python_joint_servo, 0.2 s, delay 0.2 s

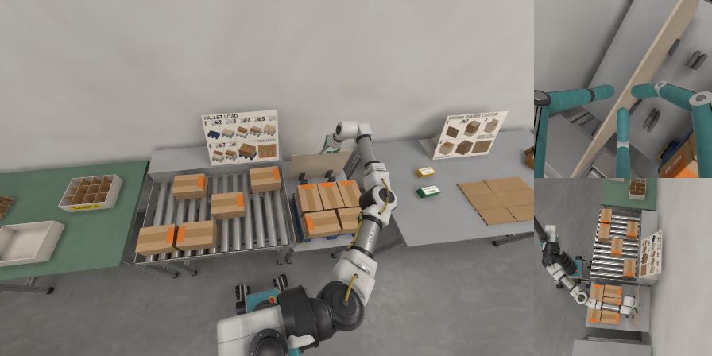R joints 86 50 -75 40 -99 71 -5, 769 -526 165, 37 -4 -93, -92 9 -38, 23, tips 0 -18 199, 15 9 200, -16 9 199. Torso joints 348. Base. Head -12 57. Camera 81 -26 1065, 53 -11 -84, -21 -98 -1
arm.servo_j([1.504, 0.877, -1.310, 0.706, -1.721, 1.245, -0.091])
arm.gripper.move(0.023)
arm.move_thumb(0.000, -0.018, 0.199)
arm.move_index(0.015, 0.009, 0.200)
arm.move_middle(-0.016, 0.009, 0.199)
torso.move(0.348)
base.move(0.000, 0.000, 0.000)
head.move(-0.209, 0.993)

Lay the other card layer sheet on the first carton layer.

arm.servo_j([1.439, 0.857, -1.308, 0.683, -1.712, 1.179, -0.097])
arm.gripper.move(0.024)
arm.move_index(0.016, 0.009, 0.200)
arm.move_middle(-0.016, 0.009, 0.200)
